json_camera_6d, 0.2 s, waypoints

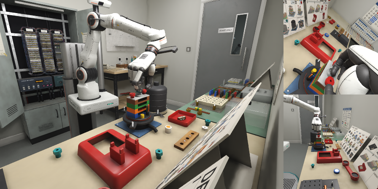R 8 -16 723, -4 96 28, -61 19 -77, 15, tips 24 40 155, 25 92 156, 9 62 105, -14 56 91, -30 56 83. Base. Camera 361, 1 -96 -29
{"arm": {"position": [0.008, -0.016, 0.723], "rotation": [0.794, 0.199, -0.574, -0.606, 0.195, -0.771], "gripper": 0.015, "thumb": [0.024, 0.040, 0.155], "index": [0.025, 0.092, 0.156], "middle": [0.009, 0.062, 0.105], "ring": [-0.014, 0.056, 0.091], "little": [-0.030, 0.056, 0.083]}, "base": [0.000, 0.000, 0.000]}

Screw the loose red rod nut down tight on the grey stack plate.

{"arm": {"position": [0.008, -0.018, 0.724], "rotation": [0.973, 0.082, -0.217, -0.230, 0.249, -0.941], "gripper": 0.016, "thumb": [0.024, 0.040, 0.155], "index": [0.025, 0.092, 0.157], "middle": [0.009, 0.062, 0.106], "ring": [-0.014, 0.057, 0.093], "little": [-0.030, 0.055, 0.085]}, "base": [0.000, 0.000, 0.000]}
